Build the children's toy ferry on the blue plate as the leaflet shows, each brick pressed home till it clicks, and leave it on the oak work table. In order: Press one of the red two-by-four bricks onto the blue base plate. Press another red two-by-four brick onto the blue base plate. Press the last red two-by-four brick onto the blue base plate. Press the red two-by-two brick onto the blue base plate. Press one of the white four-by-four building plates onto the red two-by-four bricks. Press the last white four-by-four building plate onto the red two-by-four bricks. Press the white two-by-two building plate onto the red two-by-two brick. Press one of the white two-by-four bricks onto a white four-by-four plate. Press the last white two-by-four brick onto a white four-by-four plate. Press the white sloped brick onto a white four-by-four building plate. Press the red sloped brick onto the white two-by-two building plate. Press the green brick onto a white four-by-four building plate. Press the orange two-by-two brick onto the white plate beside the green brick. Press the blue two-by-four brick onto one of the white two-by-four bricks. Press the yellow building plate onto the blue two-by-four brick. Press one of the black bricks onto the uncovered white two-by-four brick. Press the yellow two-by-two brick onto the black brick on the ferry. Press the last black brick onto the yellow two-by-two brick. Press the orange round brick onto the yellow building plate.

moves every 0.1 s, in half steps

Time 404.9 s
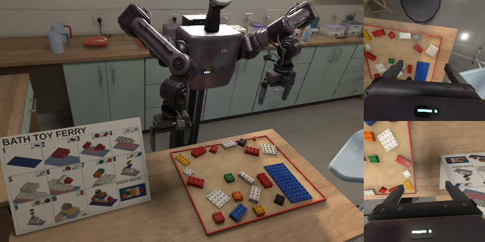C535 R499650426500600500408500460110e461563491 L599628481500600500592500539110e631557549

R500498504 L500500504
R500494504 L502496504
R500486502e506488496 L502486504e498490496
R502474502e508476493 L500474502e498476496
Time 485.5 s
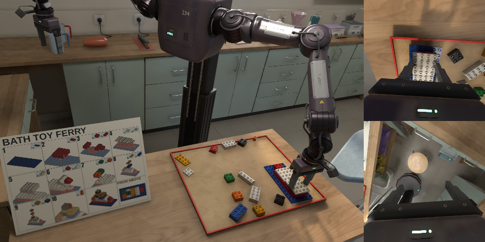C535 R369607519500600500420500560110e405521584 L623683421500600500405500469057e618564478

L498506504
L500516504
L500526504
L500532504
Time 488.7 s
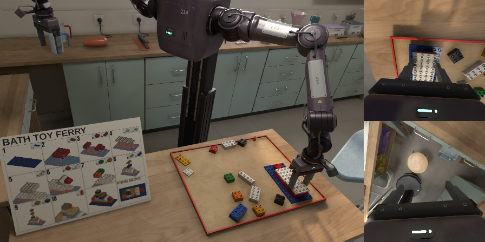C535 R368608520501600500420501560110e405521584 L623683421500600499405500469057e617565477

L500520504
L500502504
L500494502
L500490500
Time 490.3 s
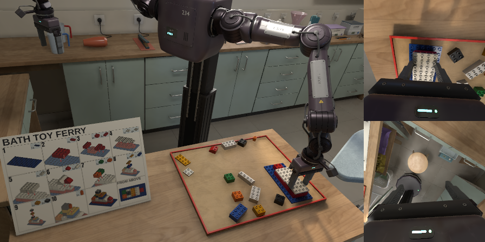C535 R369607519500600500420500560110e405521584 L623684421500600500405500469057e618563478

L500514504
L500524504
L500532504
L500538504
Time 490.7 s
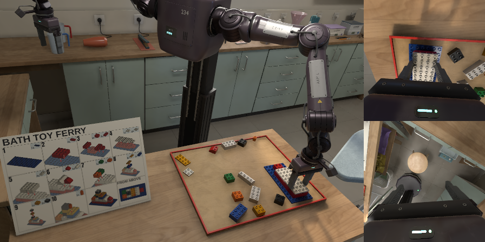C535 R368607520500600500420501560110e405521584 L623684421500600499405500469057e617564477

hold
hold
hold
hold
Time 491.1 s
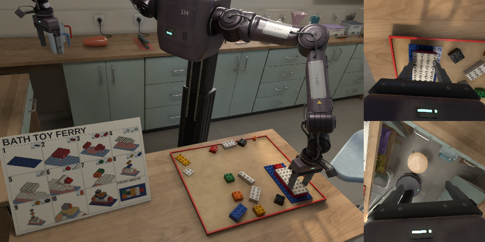C535 R368608520500600500420500560110e405521584 L623684421500600499405500469057e617564477

L500516504502500500515
L500502504502500500509
L500498504
hold
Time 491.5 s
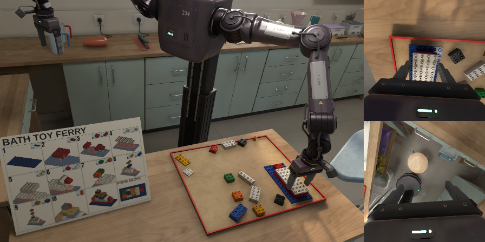C535 R370607518500600500420500560110e405521584 L623685421500600500405500469068e617564478

hold
hold
hold
hold
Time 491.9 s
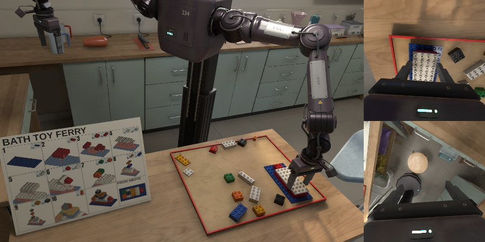C535 R369607519500600500420500560110e405521584 L623684422500600500405500469066e617563478

hold
L500488502e506504506
L494474502
L464472506500494502500
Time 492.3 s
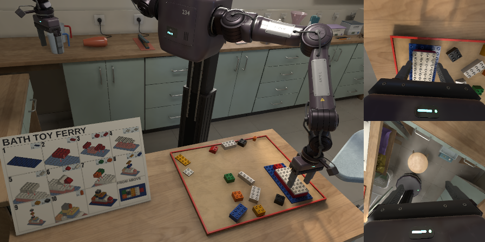C535 R369607519500600500420500560110e405520584 L622681422500600500405500469066e618563479

L433480517500490500465
L405488516500486500500
L389494517500484500500
L383498518500484500500
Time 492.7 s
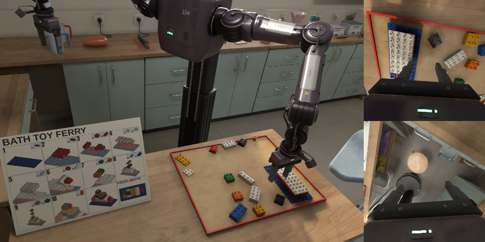C535 R369607519500600500420500560110e405520584 L600679425500600500409500458052e619562481

L383502518500482500500
L383504520500482500500
L383502520500484500500
L383502522500484500500
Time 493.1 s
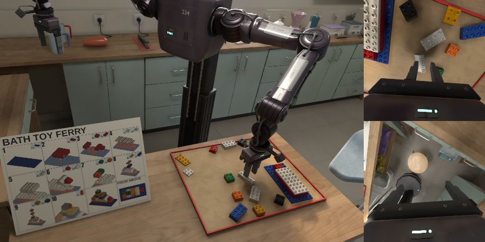C535 R369607519500600500420500560110e405520584 L577680428500600500414500448031e615566475

L383504520500482500500
L383506520500482500500
L383506520500484502500
L383508520500484502500
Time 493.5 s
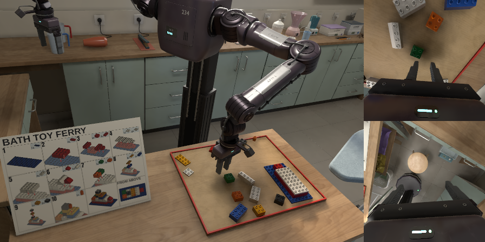C535 R369607519500600500420500560110e405520584 L548681433500600500423500436031e607574465

L385508520500482500500
L391508517500484500500
L399508517500486500500e423534457
L423506515500488500500e434524466
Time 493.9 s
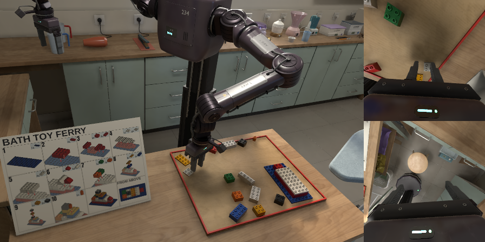C535 R369607519500600500420500560110e405520585 L525684436500600500431500428031e591583455

L449504509498492500500
L474502506
hold
hold
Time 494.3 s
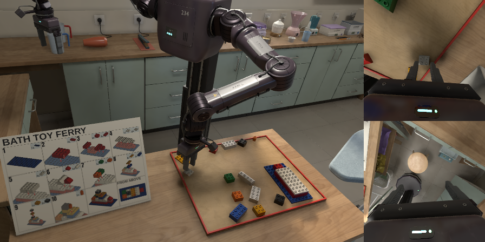C535 R369607519500600500420500560110e405521585 L520684437500600500433500426031e586585452

hold
L502516502
L502532502500498500500
L502530502
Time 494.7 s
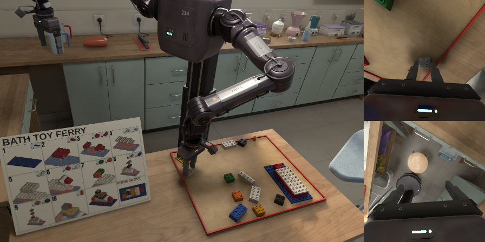C535 R369607519500600500420500560110e405521585 L520689437500600500433500425031e585586452

L502522502
L502512502500500500500
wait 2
L500498502500500500488
hold
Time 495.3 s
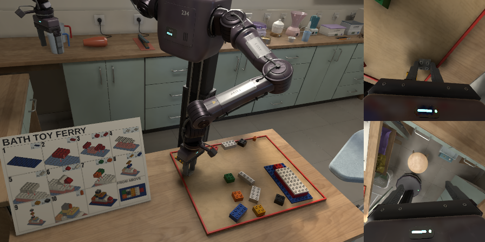C535 R369607519500600500420500560110e405521585 L520691437500600500434500425031e584587452

hold
hold
hold
hold
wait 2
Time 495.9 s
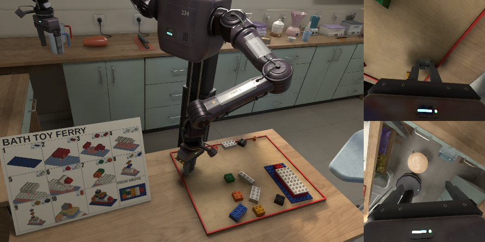C535 R369607519500600500420500560110e405521585 L520691437500600500434500425025e584587452

hold
L502500502500500500493
hold
L502500502500500500504
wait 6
L500488502
L506474502500502500500
L534468504500506500500
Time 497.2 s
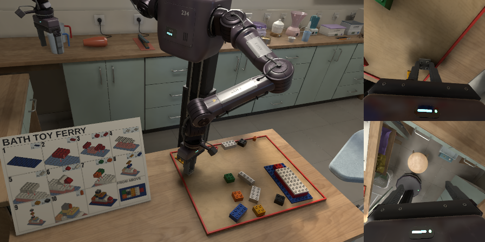C535 R369607519500600500420500560110e405521585 L520688437500600500433500426025e585586452

L569470509500510500500
L597474516500514502500
L617480516500518502500
L623484516500520500500
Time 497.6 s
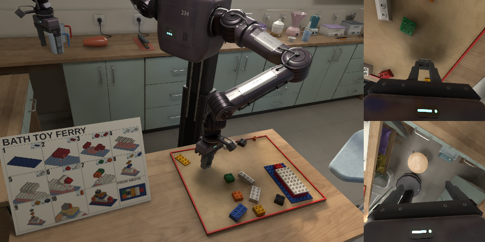C535 R369607519500600500420500560110e405521585 L540683440500600500426500433025e602578461

L621486518500520500500
L621488518500520500500
L621490518500520500500
L621492516500520500500
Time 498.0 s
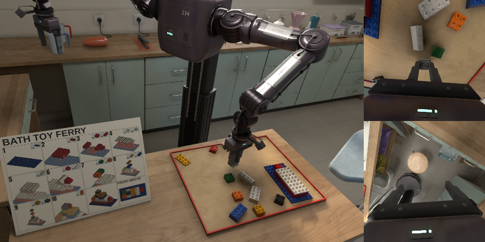C535 R369607519500600500420500560110e405521584 L567680443500600500416500445025e617565476

L621492518500520500500
L623494518500520500500e526456558
L623496516500518500500e519466551
L617498516500518500500e513470541
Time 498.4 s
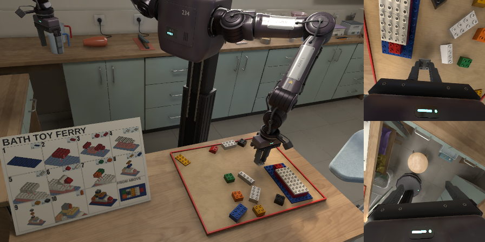C535 R369607519500600500420500560110e405521584 L594679446500600500409500458025e623555489

L607500515500518500500e506474528
L581502513500514500500e503484518
L557502510500508498500
L528504506498504498500
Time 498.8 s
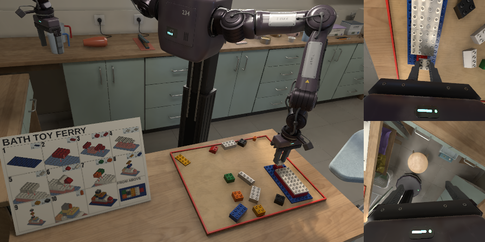C535 R369607519500600500420500560110e405521584 L613680449500600500405500468025e624551494

L508504503
L500502502500500500500
hold
hold
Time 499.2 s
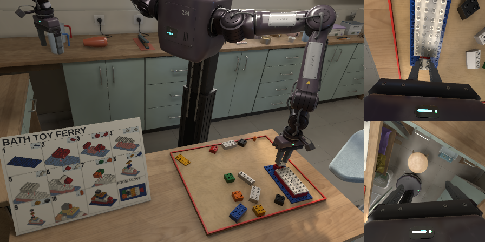C535 R369607519500600500420500560110e405521584 L614681449500600500405500469025e623551494

hold
hold
hold
L498498502
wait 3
L500506504
L500512502
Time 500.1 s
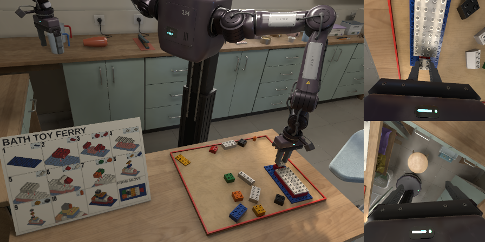C535 R369607519500600500420500560110e405521584 L614681449500600500405500469025e623552493

L500510500
L502506498
L502504500
L500506502
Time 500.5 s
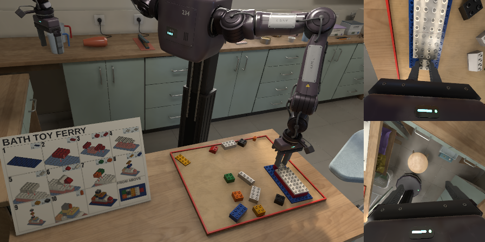C535 R369607519500600500420500560110e405521584 L614683448500600500405500469025e623553492

L500510502
L500516502
L500518502
L500518502
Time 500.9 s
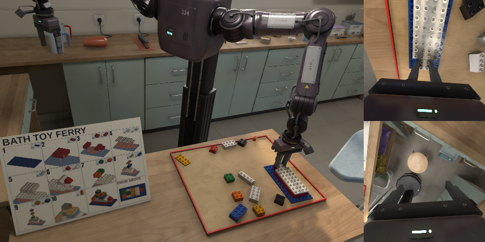C535 R369607519500600500420500560110e405521584 L614684448500600500405500469025e623553491

hold
hold
hold
L500508502502500500515
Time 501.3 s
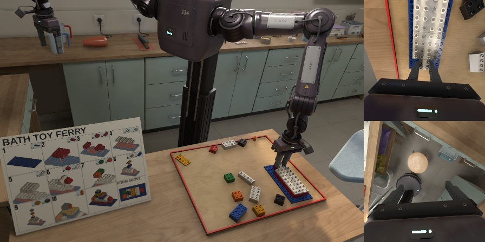C535 R369608519500600500420500560110e405521584 L614684448500600500405500469025e623554491

L500500502502502500509
L500498502
hold
hold
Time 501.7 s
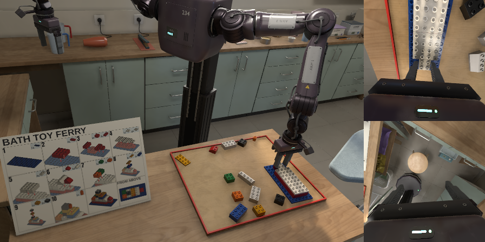C535 R369607519500600500420500560110e405521584 L614684448500600500405500470033e623553491

hold
hold
hold
L500484502
L494474506498498500529
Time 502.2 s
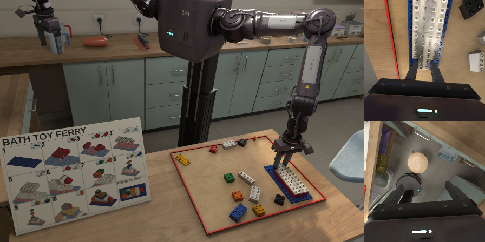C535 R369607519500600500420500560110e405521584 L614683448500600500405500470034e623553491

L470474526500496500500
L437478546500496500500
L412488566500494500500e505494520
L397500577500492500500e505504510
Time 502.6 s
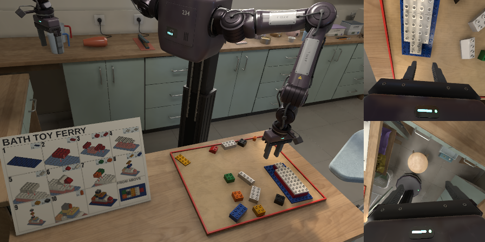C535 R369607519500600500420500560110e405521584 L602679457500600500406500466048e624549496

L391508579500492500500e499514488
L391512581500492500500e496520472
L399514577500492502500e491530460
L407516570500492502500e489538453
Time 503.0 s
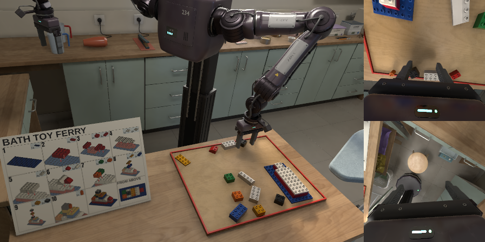C535 R369607519500600500420500560110e405521584 L578681474500600500408500460063e623554491

L428514555500494500500
L452510537500496500500
L477506522
hold
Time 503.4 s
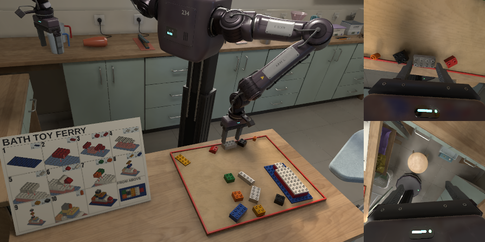C535 R369607519500600500420500560110e405521584 L567684482500600500410500457063e621560484

L500498502
hold
L500500500
L502510502
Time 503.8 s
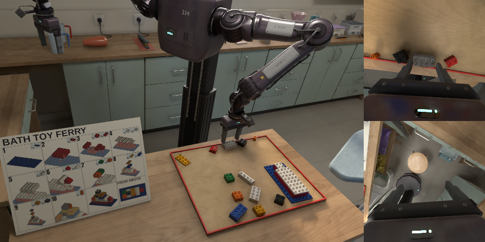C535 R369607519500600500420500560110e405521584 L567684482500600500410500457063e621560484

L502516502
L502516502500498500500
L502512502
hold
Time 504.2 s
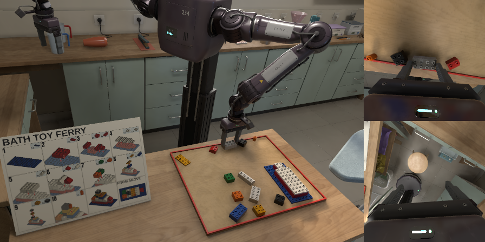C535 R369607519500600500420500560110e405521584 L567687482500600500410500456063e619562481

hold
L502500502500500500488
hold
hold
hold
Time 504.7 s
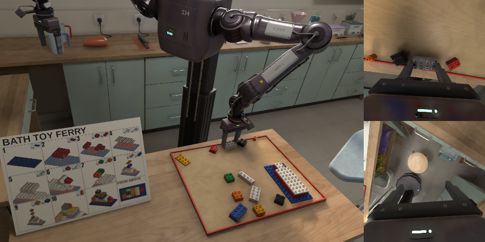C535 R369607519500600500420500560110e405521584 L567687482500600500410500456057e619562481

hold
hold
L500498502498500500493
L500498502500500500504
hold
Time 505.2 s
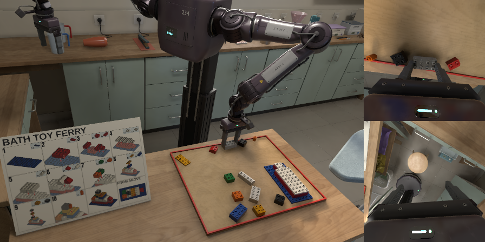C535 R369607519500600500420500560110e405521584 L567687482500600500410500456057e619562481

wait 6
L502500502
hold
hold
hold
L500488502
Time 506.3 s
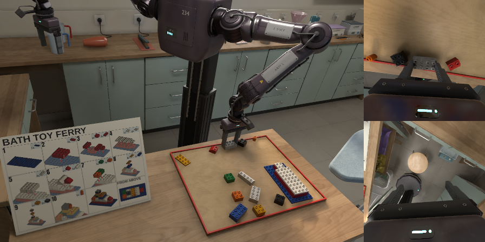C535 R369607519500600500420500560110e405521584 L567687482500600501410500456057e619562481

L504474498
L525464478498502500500
L549460457500504500500
L574466435500506500500e518460557
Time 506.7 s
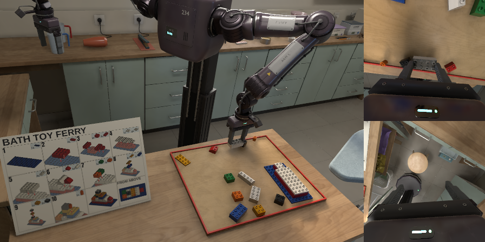C535 R369607519500600500420500560110e405521584 L574679475500600500409500458057e622555489

L591476418500506500500e513474547
L598482409500506500500e506484528
L598486409500508500500e501494508
L596492409500508500500e500502496
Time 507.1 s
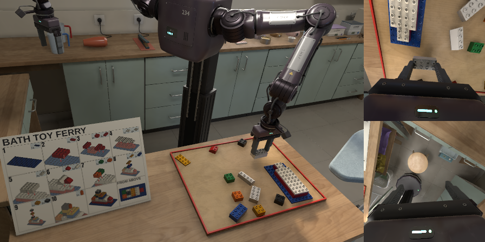C535 R369607519500600500420500560110e405521584 L596676455500600500407500464057e624551496

L594494411498508500500e497510484
L593498416498506498500
L585500422498506498500
L564502442
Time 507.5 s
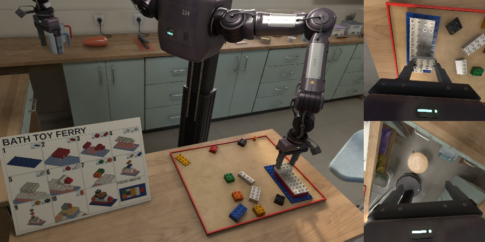C535 R369607519500600500420500560110e405521584 L615676437500600500405500468057e623553491

L543504461500504500500
L523504482
L506504498
hold
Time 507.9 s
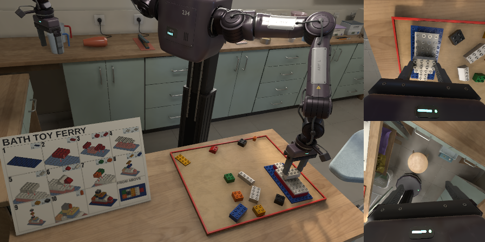C535 R369607519500600500420500560110e405521584 L619677433500600500405500470057e622555487

hold
hold
hold
L500502502
L500504502
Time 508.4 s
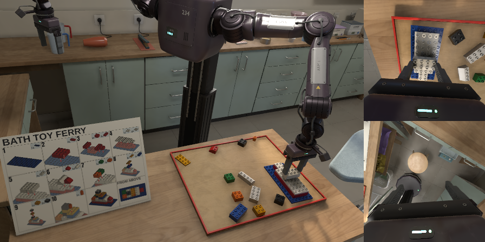C535 R369607519500600500420500560110e405521584 L619678433500600500405500470057e622556487

L500506504
L500508504
L498514502
L500524502
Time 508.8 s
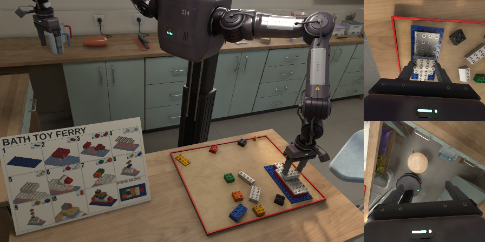C535 R369607519500600500420500560110e405521584 L619678433500600500405500469057e621556487

L500530502
L500534502
L500536502
hold
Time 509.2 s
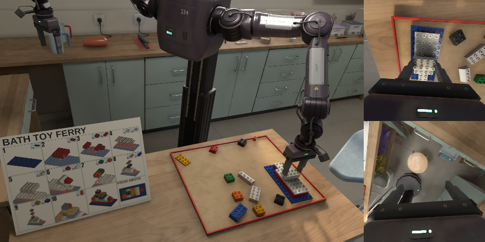C535 R368608520501600500420501560110e405521584 L619679433500600499405500469057e621557486

hold
hold
L500518504
L500500504
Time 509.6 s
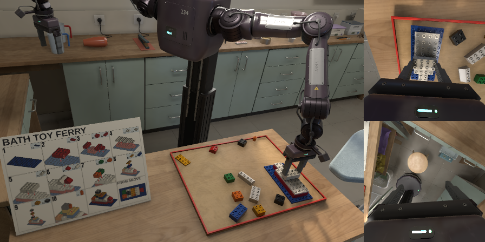C535 R369608519500600500420500560110e405521584 L619679433500600499405500469057e621557486

L498494504
L498490504
L498490504
L498494504
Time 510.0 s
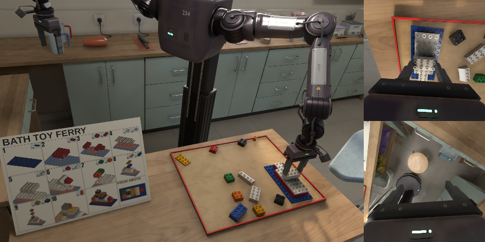C535 R369607518500600500420500560110e405521584 L619678433500600500405500470057e622555487

hold
hold
hold
hold
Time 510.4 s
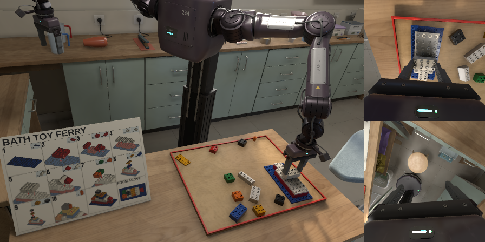C535 R369607519500600500420500560110e405521584 L619678433500600500405500470057e622555487

L498500502
L498502504
L500506504
L500508502
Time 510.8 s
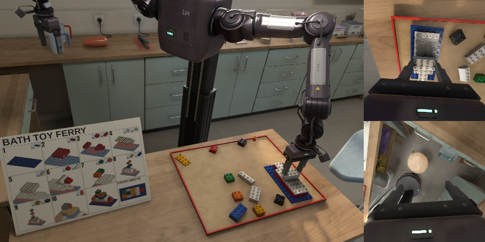C535 R369607519500600500420500560110e405521584 L619679433500600500405500470057e621556487

L500514502
L500520502
L500526502
L500532502
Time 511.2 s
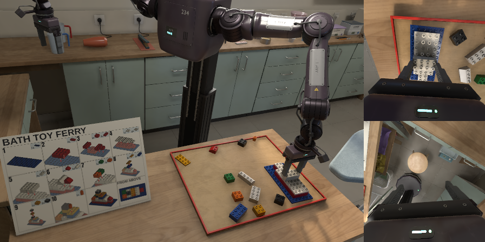C535 R369607520500600500420500560110e405521584 L619680433500600499405500469057e621557485

hold
L500528502
hold
hold
L500514502502500500515
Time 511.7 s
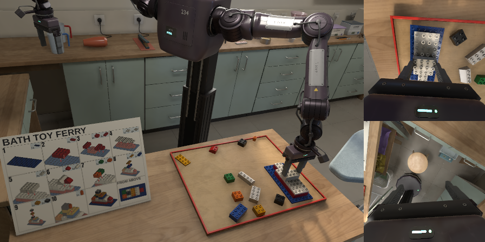C535 R369608520500600500420500560110e405521584 L619680433500600500405500469057e621557485

L500502502502500500509e505504508
L500498502
L500500504500500500500
hold
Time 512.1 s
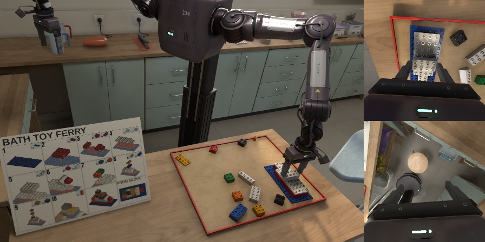C535 R370607518500600500420500560110e405521584 L619680433500600500405500469066e622557486

hold
hold
hold
hold
